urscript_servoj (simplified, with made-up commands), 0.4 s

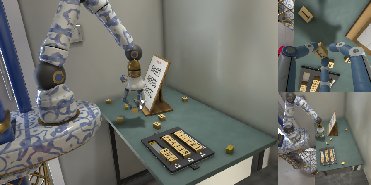R joints -27 26 -30 129 24 33 -8, 399 5 87, -4 1 -100, 97 -24 -4, 29, tips 0 -25 147, 17 10 144, -20 13 146. Torso joints 530. Base. Camera 7 -851 523, 40 84 -36, 88 -46 -8
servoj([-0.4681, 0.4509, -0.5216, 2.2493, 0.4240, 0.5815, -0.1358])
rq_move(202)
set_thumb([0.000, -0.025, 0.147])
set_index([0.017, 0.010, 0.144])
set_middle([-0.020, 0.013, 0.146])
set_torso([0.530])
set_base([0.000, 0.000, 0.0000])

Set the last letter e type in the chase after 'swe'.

servoj([-0.1032, 0.4815, -0.4956, 2.1955, 0.3372, 0.6318, -0.7596])
rq_move(229)
set_thumb([0.000, -0.020, 0.145])
set_index([0.017, 0.009, 0.144])
set_middle([-0.016, 0.007, 0.144])
